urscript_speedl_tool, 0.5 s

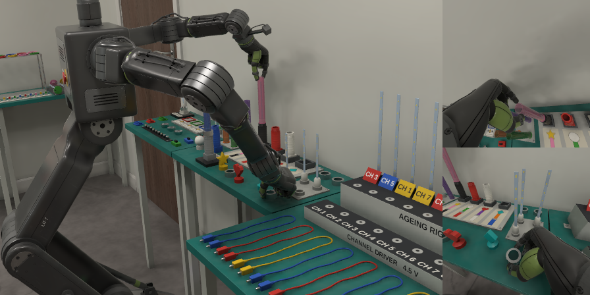R 109 586 1377, -28 82 50, 87 0 49, 19, tips 15 23 124, 16 71 125, 6 43 74, -10 40 66, -21 39 60. L 118 326 1807, 1 100 1, -58 1 -81, 15, tips 14 -26 124, 15 -68 125, 7 -45 63, -10 -43 56, -22 -42 51. Base. Camera 1352, -2 31 95, 100 6 0

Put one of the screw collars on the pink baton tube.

speedl(in_tool([-0.001, -0.001, 0.000, 0.00, 0.00, 0.00]), a=5) # right
rq_move(249) # right
set_thumb([0.001, 0.028, -0.005]) # right
set_index([0.002, -0.026, -0.005]) # right
set_middle([0.000, 0.000, -0.011]) # right
set_ring([0.000, -0.001, -0.008]) # right
set_little([0.000, -0.001, -0.005]) # right
speedl(in_tool([-0.125, 0.028, -0.012, -0.01, -0.01, 0.14]), a=5) # left
rq_move(199) # left
set_thumb([0.001, 0.005, 0.000]) # left
set_index([0.000, -0.005, 0.000]) # left
set_middle([-0.002, 0.002, 0.015]) # left
set_ring([0.000, 0.006, 0.017]) # left
set_little([0.001, 0.005, 0.014]) # left
set_base([0.000, 0.000, 0.000])
